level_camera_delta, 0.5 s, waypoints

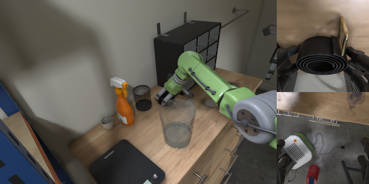R 458 356 548, -12 99 3, 59 5 81, 126, tips 18 -74 147, 18 74 147, -18 74 147, -18 -74 147. L 65 509 651, -34 86 37, -73 0 -68, 80, tips 18 46 146, 18 -50 146, -18 -52 146, -18 45 146. Camera 535, -8 57 81, 99 14 0

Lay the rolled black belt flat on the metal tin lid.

R500500500 L503492497500500500479t500482498i500530497m500530498r500471495
